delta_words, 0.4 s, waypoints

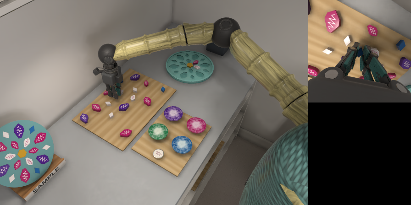R -188 964 944, 1 100 -1, 45 0 89, 14. Base. Camera 1823, 0 74 68, 100 0 0

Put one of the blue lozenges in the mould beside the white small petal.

R right 4 up 13 away 2 tipaway 0 close 14 B500500500
